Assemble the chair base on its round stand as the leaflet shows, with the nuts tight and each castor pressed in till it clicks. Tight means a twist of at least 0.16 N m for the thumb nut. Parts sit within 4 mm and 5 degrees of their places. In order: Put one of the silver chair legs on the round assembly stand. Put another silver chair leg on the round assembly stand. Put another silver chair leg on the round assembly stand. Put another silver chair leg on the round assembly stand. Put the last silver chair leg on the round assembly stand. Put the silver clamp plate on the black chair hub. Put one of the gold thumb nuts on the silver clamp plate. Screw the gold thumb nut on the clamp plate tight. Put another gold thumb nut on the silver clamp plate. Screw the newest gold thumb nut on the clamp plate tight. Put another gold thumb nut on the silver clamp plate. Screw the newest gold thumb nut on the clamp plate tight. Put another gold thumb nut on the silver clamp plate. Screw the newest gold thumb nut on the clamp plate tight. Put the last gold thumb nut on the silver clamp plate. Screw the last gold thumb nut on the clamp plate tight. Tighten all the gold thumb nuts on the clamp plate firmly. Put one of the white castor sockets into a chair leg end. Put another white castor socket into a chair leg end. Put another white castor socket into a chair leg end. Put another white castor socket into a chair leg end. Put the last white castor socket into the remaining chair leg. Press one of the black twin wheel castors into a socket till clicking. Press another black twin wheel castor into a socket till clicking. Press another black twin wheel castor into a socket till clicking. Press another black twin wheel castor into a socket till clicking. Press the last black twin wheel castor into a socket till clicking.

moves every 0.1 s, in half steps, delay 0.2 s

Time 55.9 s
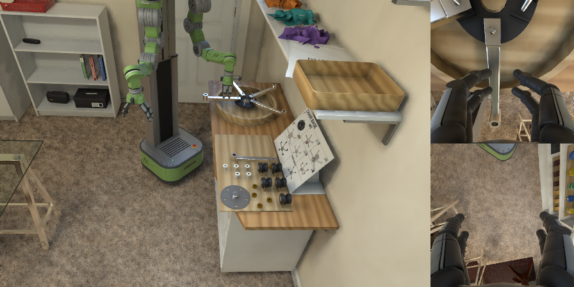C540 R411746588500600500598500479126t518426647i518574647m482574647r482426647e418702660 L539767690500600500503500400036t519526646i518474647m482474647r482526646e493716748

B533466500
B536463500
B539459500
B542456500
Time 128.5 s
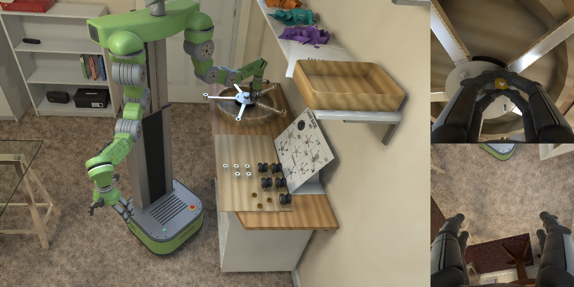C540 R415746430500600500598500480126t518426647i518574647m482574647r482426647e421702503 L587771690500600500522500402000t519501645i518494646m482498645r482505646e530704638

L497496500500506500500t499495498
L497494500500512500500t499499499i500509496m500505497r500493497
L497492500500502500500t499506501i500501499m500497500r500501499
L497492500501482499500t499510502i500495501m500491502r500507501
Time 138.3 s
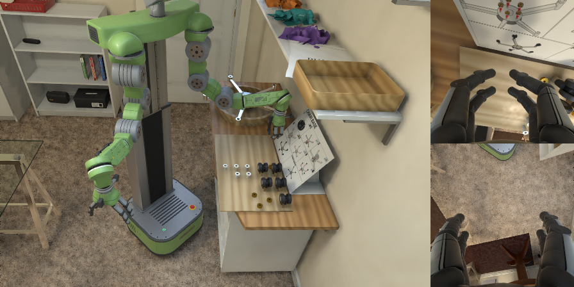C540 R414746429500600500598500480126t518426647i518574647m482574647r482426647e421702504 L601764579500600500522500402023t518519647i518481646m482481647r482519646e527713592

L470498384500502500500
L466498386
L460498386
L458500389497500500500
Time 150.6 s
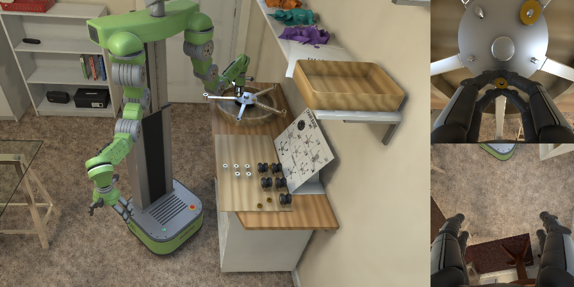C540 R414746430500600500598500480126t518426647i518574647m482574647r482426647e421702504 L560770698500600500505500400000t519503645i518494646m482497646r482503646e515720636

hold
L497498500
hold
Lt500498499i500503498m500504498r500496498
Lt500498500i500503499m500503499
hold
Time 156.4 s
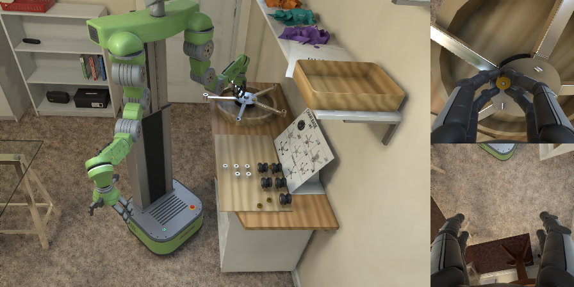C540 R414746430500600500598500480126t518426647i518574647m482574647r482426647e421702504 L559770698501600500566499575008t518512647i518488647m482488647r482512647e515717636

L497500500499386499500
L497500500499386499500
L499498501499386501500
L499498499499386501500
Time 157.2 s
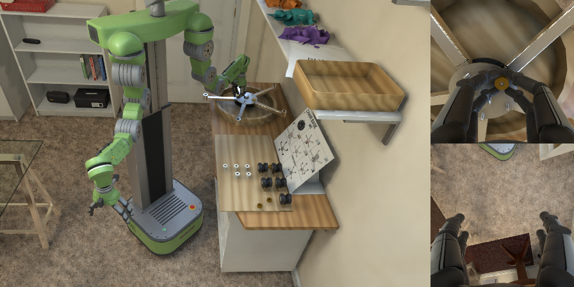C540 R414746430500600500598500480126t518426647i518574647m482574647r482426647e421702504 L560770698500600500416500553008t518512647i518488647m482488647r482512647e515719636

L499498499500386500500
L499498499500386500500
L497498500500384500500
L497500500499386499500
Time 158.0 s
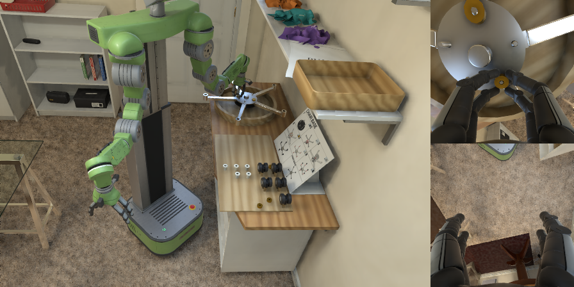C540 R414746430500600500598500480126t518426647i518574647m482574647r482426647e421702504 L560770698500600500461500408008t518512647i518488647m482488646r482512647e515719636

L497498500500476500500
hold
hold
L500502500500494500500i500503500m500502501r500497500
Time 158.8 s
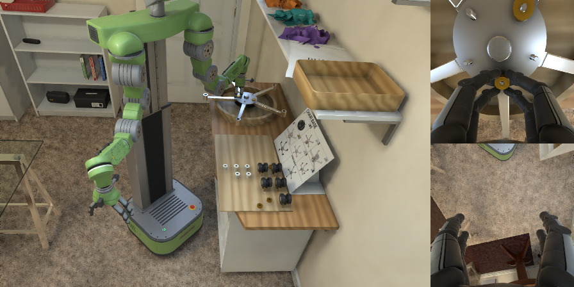C540 R414746430500600500598500480126t518426647i518574647m482574647r482426647e421702504 L560771698500600500497500400005t518512647i518491647m482491647r482509647e515720636

Lt500492497i500508496m500508496r500492496
L499500499499510499500t500489496i500513493m500513493r500487493
L499498499499530499500t500492498i500511495m500511495r500489495
L497498500501566499500t500496499i500508497m500508497r500492497
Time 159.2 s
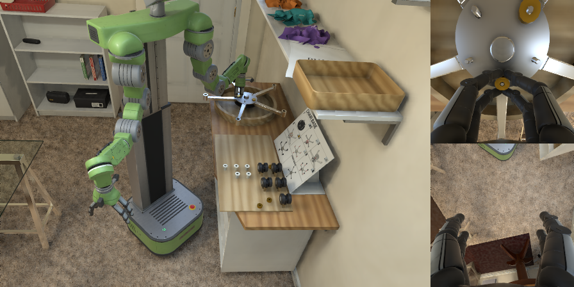C540 R414746430500600500598500480126t518426647i518574647m482574647r482426647e421702504 L560771698500600500499500400000t518507645i518494646m482495646r482506646e515720636

L499498499501598499500
L499498499500612500500t500496498i500509496m500507497r500493497
L499498499500614500500t500495498i500511495m500508496r500491496
L499498499500614500500t500494497i500512494m500509495r500490495
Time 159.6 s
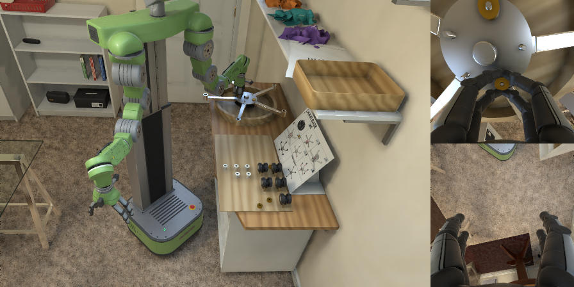C540 R414746430500600500598500480126t518426647i518574647m482574647r482426647e421702504 L560771698501600500439500421000t518507645i518494646m482497645r482504645e515719636

L499498499501614501500i500513494m500510495
L499498499503616500500t500493497r500489495
L499498499501616499500
L499498499500614500500
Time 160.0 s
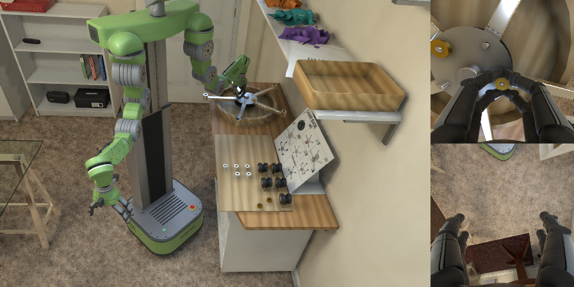C540 R414746430500600500598500480126t518426647i518574647m482574647r482426647e421702504 L560771698500600500400500496000t518506645i518494646m482497645r482504646e515719636

L497498500500614500500i500513494r500488494
L497498500500614500500
L499498499500614500500
L497498497500616500500
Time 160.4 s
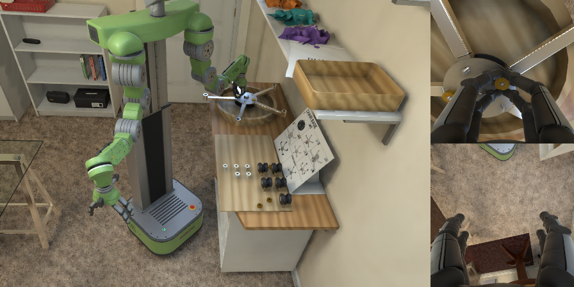C540 R414746430500600500598500480126t518426647i518574647m482574647r482426647e421702504 L560771698501600500432501573000t519506645i518494646m482497645r482504646e515718636

L496498499501616499500e497504497
L497498500501614499500
L497496500503614500500
L497498500501616501500
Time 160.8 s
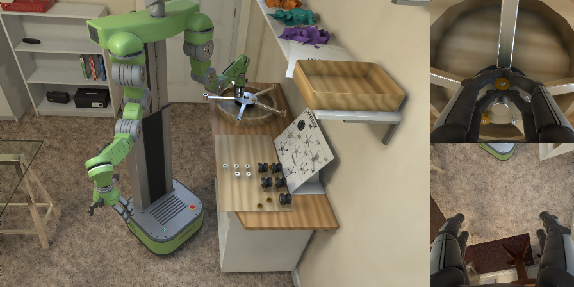C540 R414746430500600500598500480126t518426647i518574647m482574647r482426647e421703504 L560771698501600500512500599000t519506645i518494646m482498645r482505646e515718636

L497498500500616500500
L497498500500614500500
L497498500501614499500
L497498500501614499500
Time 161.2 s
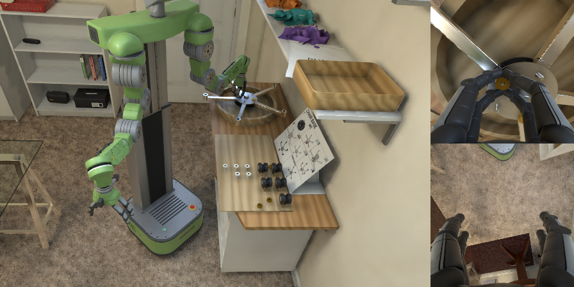C540 R414746430500600500598500480126t518426647i518574647m482574647r482426647e421703504 L560771698500600500583500555000t519506645i518494646m482498645r482505646e515717636

L497498500500614500500
L499498501500616500500
L500498500501616499500
L499496499501614499500
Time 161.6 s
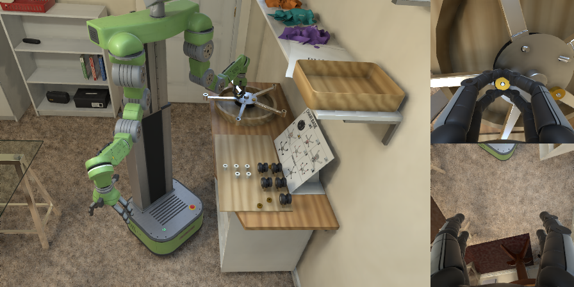C540 R414746430500600500598500480126t518426647i518574647m482574647r482426647e421703504 L560771698500600500596500472000t519506645i518494646m482498645r482505646e515715636

L499498499500606500500
L499498499500566500500
L499498499500524500500
Lt500495498i500511495m500508497r500489495
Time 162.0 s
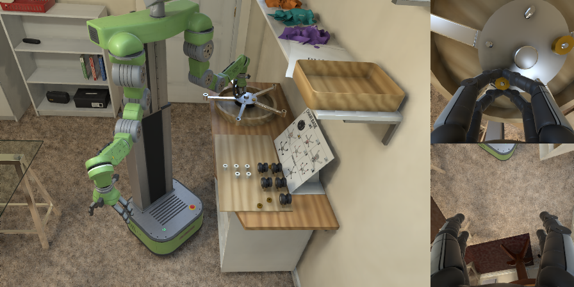C540 R414746430500600500598500480126t518426647i518574647m482574647r482426647e421703504 L560771698500600500554500416000t519506645i518494646m482498645r482505646e515714636

Lt500496498i500509496m500506497r500492496
Lm500506497
L497496500500508500500t500498499i500506497m500503498r500496497
L497494500500512500500t500502500i500499499m500496500r500502499
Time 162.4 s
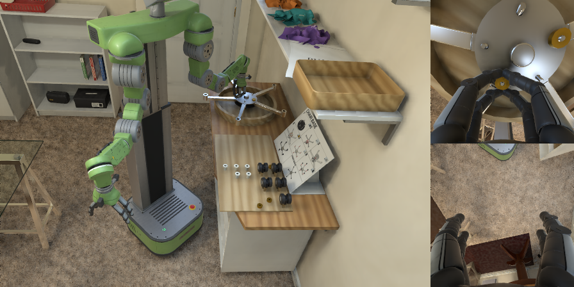C540 R414746430500600500598500480126t518426647i518574647m482574647r482426647e421703504 L560771698500600500553500415000t519506646i518494646m482497645r482505646e515714636

L499494499501502499500t500505501i500494500m500491502r500506501
L499492499501482499500i500494500m500490502r500507501
L499494499500444500500t499504501i500494501m500492502r500506501
L499498501499406499500i500497501m500496501r500503501
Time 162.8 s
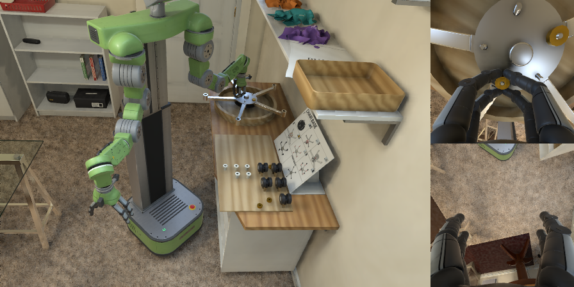C540 R414746430500600500598500480126t518426647i518574647m482574647r482426647e421702504 L560770698500600500558500419006t519511646i518489646m482490646r482511646e515714635

L499500501499388499500t500501500i500499500m500499500r500501500
L500500500499386501500i500501500
L499500499499386501500m500501500
L499498499500386500500
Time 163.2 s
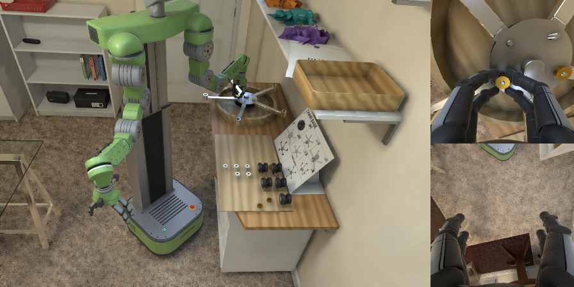C540 R414746430500600500598500480126t518426647i518574647m482574647r482426647e421703503 L560771698500600500597500477009t518512647i518487647m482487647r482512647e515715636

L497498500500386500500
L497498500500386500500
L500498500500386500500
L500498500500386500500
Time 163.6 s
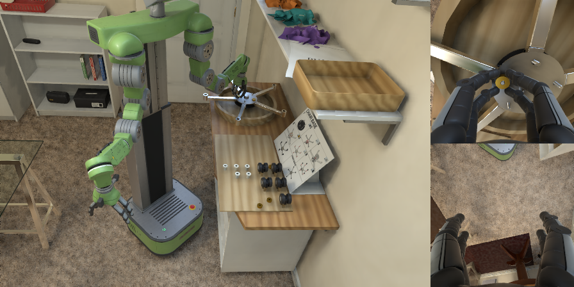C540 R414746430500600500598500480126t518426647i518574647m482574647r482426647e421703504 L560770698500600500581500559008t519512646i518488647m482488647r482512646e515716636

L499500499499386499500
L497500500499386499500
L499498501499386501500
L500498500499386501500
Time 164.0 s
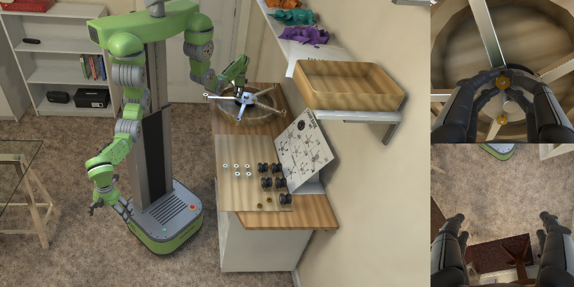C540 R414746430500600500598500480126t518426647i518574647m482574647r482426647e421703504 L560770698501600500497500600008t519512646i518488647m482488647r482512646e515718636

L499500499500386500500
L500500500500386500500
L500500500499386499500
L499498501499386499500
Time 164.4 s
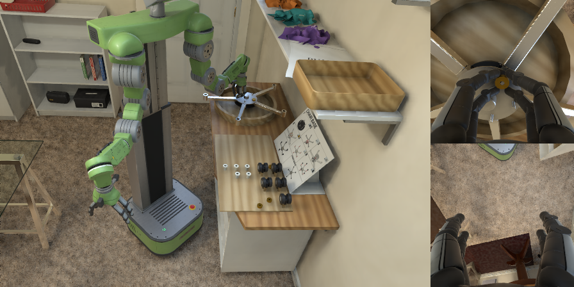C540 R414746430500600500598500480126t518426647i518574647m482574647r482426647e421703504 L560770698500600500429500570008t519512646i518488647m482488647r482512646e515718636

L497498500500386500500
L497498500500386500500
L499498499499386499500
L499500499497386500500
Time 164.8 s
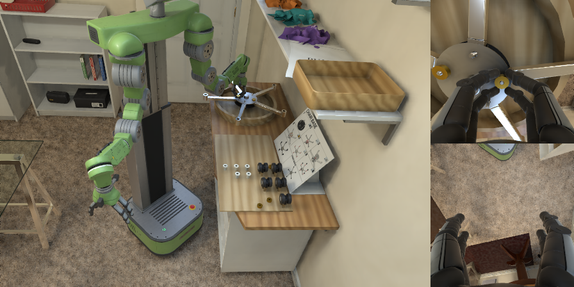C540 R414746430500600500598500480126t518426647i518574647m482574647r482426647e421703504 L560770698501600500400501492008t519512646i518488647m482488647r482512646e515719636

L499500499499386501500
L499498501500386500500
L499498501500386500500
L497500500500394500500
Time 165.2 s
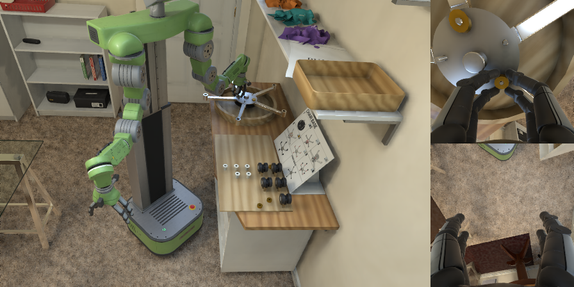C540 R414746430500600500598500480126t518426647i518574647m482574647r482426647e421703504 L560770698500600500442500419008t519512646i518488647m482488647r482512646e515719636

L499500499500432500500
hold
hold
hold
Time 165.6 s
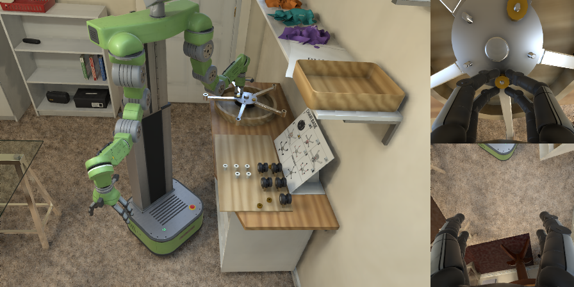C540 R414746430500600500598500480126t518426647i518574647m482574647r482426647e421703504 L560770698500600500489500401008t519512646i518488647m482488647r482512646e515720636

L497502500500492500500t500495500i500505500m500506500r500495500
L497504500500484500500
L499504501500486500500t500495500i500505500m500506500
L499502499500488500500t500495500i500505500m500504500r500495500
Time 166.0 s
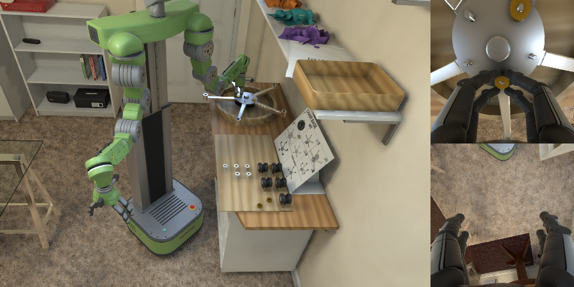C540 R414746430500600500598500480126t518426647i518574647m482574647r482426647e421703504 L560771698500600500497500400001t519508647i518491647m482493647r482509647e515720636

L499500499500490500500t500498499i500504498m500504498r500497499
Lt500495497i500509495m500509495r500492496
L497500500500510500500t500493496i500512494m500513494r500489495
L497498500501530499500m500512494r500490495
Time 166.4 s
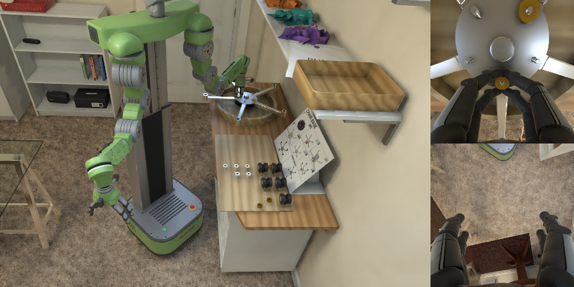C540 R414746430500600500598500480126t518426647i518574647m482574647r482426647e421703504 L560771698500600500502500400000t519507647i518493646m482494647r482507646e515720636

L499498499501566499500
L499498499500598500500r500490495
L499498499500612500500t499495498i500510496m500509496r500491496
L497498497500614500500t499494497i500510495m500510495r500490495
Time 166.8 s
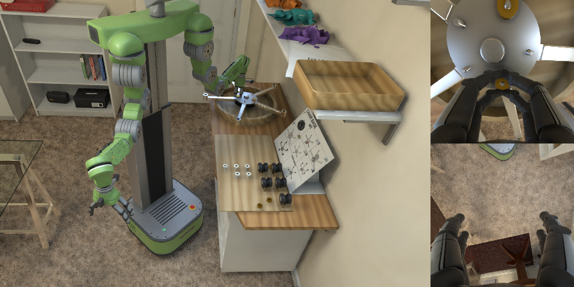C540 R414746430500600500598500480126t518426647i518574647m482574647r482426647e421703504 L560771698500600500457500410000t519503645i518496645m482498645r482504645e515720636

L496498499500614500500
L497498500500614500500i500511494
L497498500500616500500
L497498500501616499500
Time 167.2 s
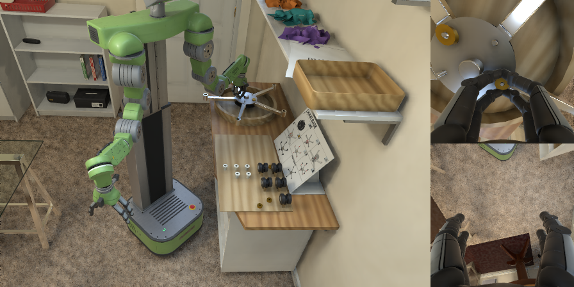C540 R414746430500600500598500480126t518426647i518574647m482574647r482426647e421703504 L560771698500600500401500485000t519503644i518496645m482498645r482504645e515719636

L496496499501614499500
L496496499501614501500
L497498500501614501500i500512495
L497498500500614500500
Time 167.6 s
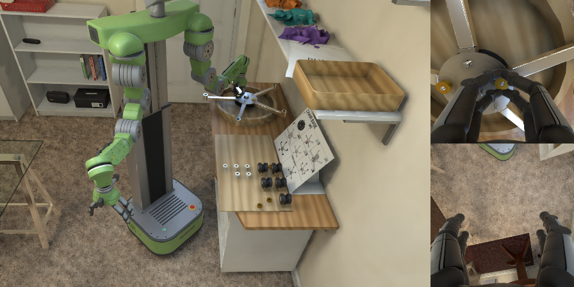C540 R415746430500600500598500480126t518426647i518574647m482574647r482426647e421703504 L560772698500600500424500566000t519502644i518495645m482498645r482504645e515718636

L497496500500616500500
L497496500501616499500
L497498500501614499500r500489495
L497498500501614499500e499500499
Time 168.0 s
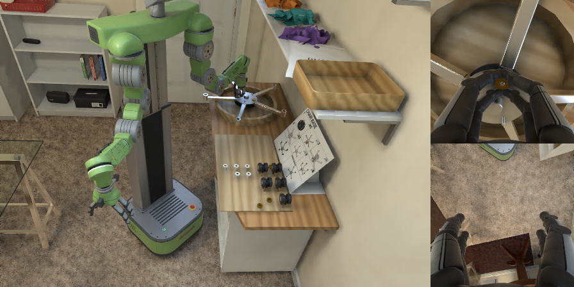C540 R414746430500600500598500480126t518426647i518574647m482574647r482426647e421703504 L560771698500600500491500600000t519503644i518496646m482499645r482505645e515717636

L497496500501614499500
L497496500500614500500
L497498500501616501500
L497498500501616499500
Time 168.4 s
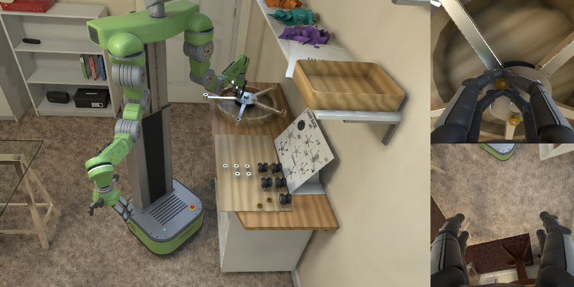C540 R414746430500600500598500480126t518426647i518574647m482574647r482426647e421703503 L560771698500600499569500572000t519503645i518496646m482499644r482505646e515717636

L499496501501614499500
L499498501501614499500m500509496
L499496499501616499500
L499496499500614500500e500498500
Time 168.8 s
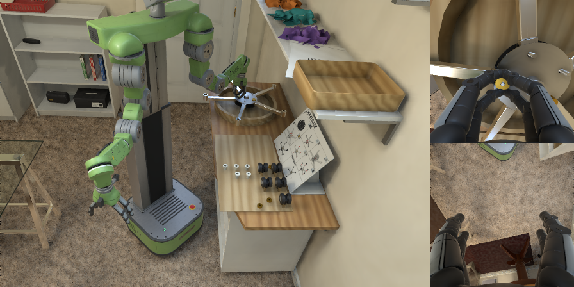C540 R414746430500600500598500480126t518426647i518574647m482574647r482426647e421703503 L560771698500600500600500493000t519503645i518496646m482499644r482505646e515715636

L499498499500614500500
L499498499500608500500
L499498499500568500500
hold
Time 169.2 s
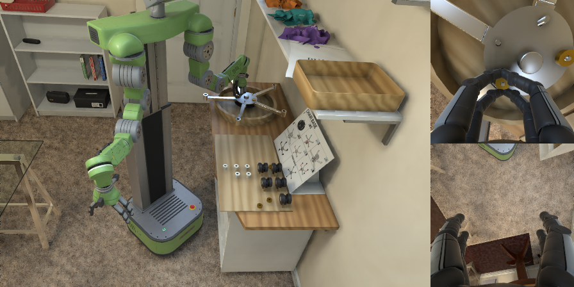C540 R414746430500600500598500480126t518426647i518574647m482574647r482426647e421703503 L560771698500600500561500421000t519503645i518496646m482499645r482506646e515714636

Lt500496498i500510495m500508496r500490495
Lt500497499i500508496m500506497r500492496
L499496499501502499500i500509496m500507497r500491496
L499496499501508499500t499499499i500505497m500503498r500495497
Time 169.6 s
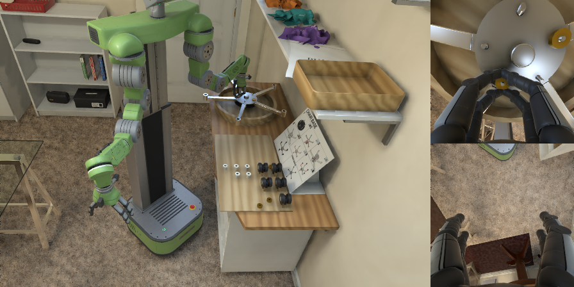C540 R414746430500600500598500480126t518426647i518574647m482574647r482426647e421703503 L560771698500600500553500415000t519503645i518496646m482499645r482505645e515714636

L499496499500512500500t499505501i500498499m500495500r500502500
L499494499500502500500t499509502i500493501m500490502r500506501
L497490500500482500500t499509502i500492501m500489502r500507502
L497492500500444500500t500507501i500493501m500490502r500507501
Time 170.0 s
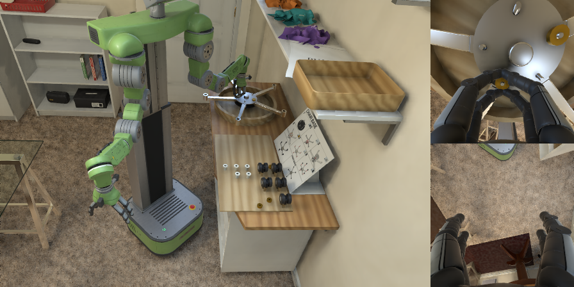C540 R414746430500600500598500480126t518426647i518574647m482574647r482426647e421703503 L560771698500600500549500413000t519507646i518493646m482495645r482507646e515714635

L499498499499408499500t500502500i500497500m500495500r500503500
L500500500499392499500m500499500r500501500
L499500501499390501500t500499500i500501500m500501500
L497500500499388501500
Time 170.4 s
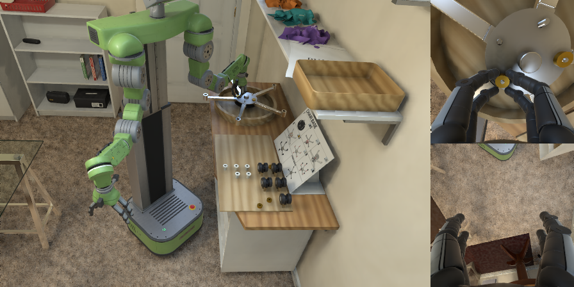C540 R414746430500600500598500480126t518426647i518574647m482574647r482426647e421703503 L560770698501600500589499455010t518513647i518487647m482487647r482512646e515715636

L499500499500388500500
L500498500500390500500
L499498499500390500500
L499498499500390500500
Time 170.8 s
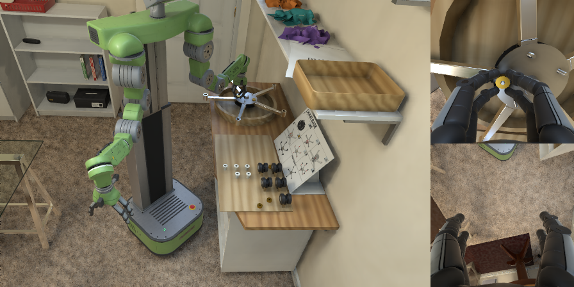C540 R414746430500600500598500480126t518426647i518574647m482574647r482426647e421703503 L560770698501600500593500537008t518512647i518488647m482488647r482512647e515716636

L500500500500390500500
L499500501500388500500
L497498500499388499500
L497498500497390500500
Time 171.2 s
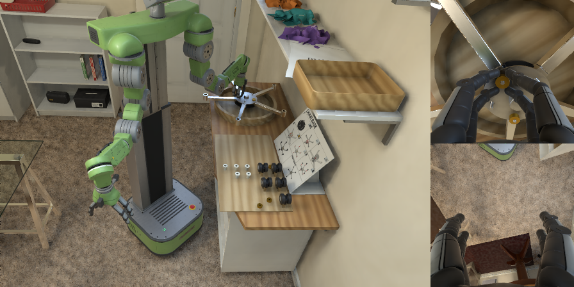C540 R414746430500600500598500480126t518426647i518574647m482574647r482426647e421703503 L560770698501600501535499594008t518512647i518488647m482488647r482512647e515718636

L500498500499390501500
L500500500500388500500
L499500499500388500500
L497498500500390500500
